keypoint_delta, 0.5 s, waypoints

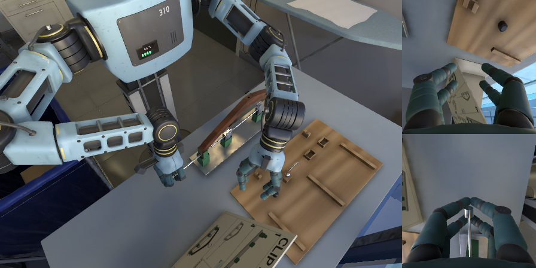R -117 608 249, -5 97 -22, -64 14 75, 0, tips 19 -4 130, 19 9 130, -19 7 129, -19 -7 130. L 126 565 207, -20 88 -43, 90 0 -43, 42, tips 19 29 131, 19 -29 131, -19 -29 131, -19 28 131. Base. Camera 682, -3 83 56, 100 4 0

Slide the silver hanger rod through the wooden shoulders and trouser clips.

R563499554502501502502501502t500511495i500484492m500486493r500514494 L502556473502497495501497492i500499500m500500500r500500500 B500500500
